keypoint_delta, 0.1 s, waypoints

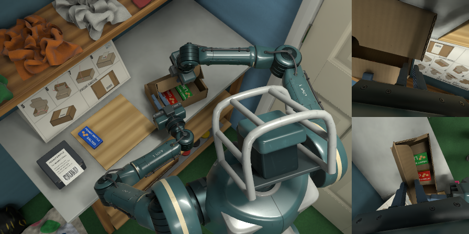R 43 1205 815, -14 95 28, 41 31 -86, 22. L -32 1256 756, -48 8 87, -88 3 -48, 14. Base. Camera 1360, 3 88 47, 100 -3 0

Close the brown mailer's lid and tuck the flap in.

R511521476491485523485491533 L501500430479492490517508510 B500500500
